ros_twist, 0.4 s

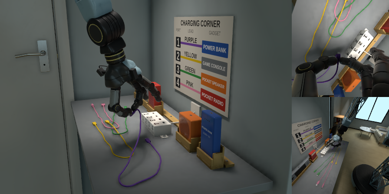R 623 411 100, 22 21 -95, 55 78 30, 4, tips 0 -21 159, 30 96 176, 0 7 162, -30 97 175. Camera 773 -483 393, -11 96 -27, 99 11 -2

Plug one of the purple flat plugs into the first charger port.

twist: {linear: {x: -0.013, y: 0.078, z: 0.018}, angular: {x: -0.32, y: -0.44, z: 0.48}}
gripper: {position: 0.000}
thumb: {thumb_x: 0.000, thumb_y: -0.003, thumb_z: 0.003}
index: {index_x: 0.000, index_y: -0.006, index_z: 0.003}
middle: {middle_x: 0.000, middle_y: 0.005, middle_z: 0.003}
ring: {ring_x: 0.000, ring_y: -0.005, ring_z: 0.002}
